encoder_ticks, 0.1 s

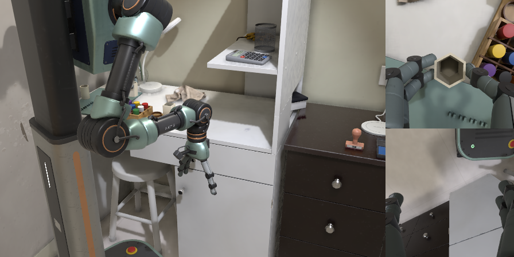R joints -40 9 128 7 -88 -85, 204 -259 763, 0 0 -100, 0 100 0, 126, tips 0 -75 146, 12 74 147, -12 74 147. L joints -22 70 103 80 -56 53, 412 440 860, 25 -27 -93, -68 -73 2, 35, tips 0 27 145, 12 -26 146, -12 -25 146. Torso joints 749. Base. Camera -497 -1093 1462, 57 70 -43, 77 -64 -2
1594,2147,3509,2124,1044,1085,126,0,-75,146,12,74,147,-12,74,147,1798,2840,3216,2955,1416,2653,35,0,27,145,12,-26,146,-12,-25,146,749,0,0,2048

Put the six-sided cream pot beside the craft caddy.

1594,2147,3509,2124,1044,1086,126,0,-75,146,12,74,147,-12,74,147,1793,2817,3334,2853,1387,2807,20,0,13,141,12,-17,144,-12,-15,144,749,0,0,2048
